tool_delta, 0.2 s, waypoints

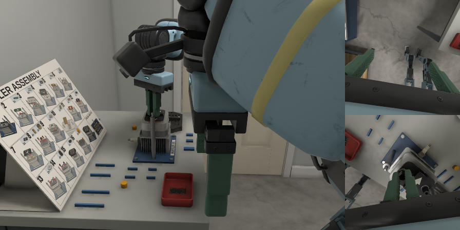R -55 326 793, -1 100 -1, -76 0 65, 12. L 42 190 288, 0 100 0, 1 0 100, 110. Base. Camera 471, 0 39 92, 100 0 0

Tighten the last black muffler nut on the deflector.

R499500500500499558488 L500500500 B500500500
